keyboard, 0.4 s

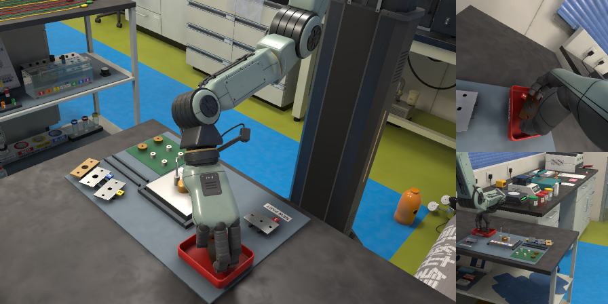R 25 599 571, 0 100 0, 30 0 -95, 63, tips 20 14 149, 31 96 150, 8 97 150, -13 52 68. Base. Camera 641, 4 56 83, 100 -8 0

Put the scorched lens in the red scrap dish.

> f12 x15
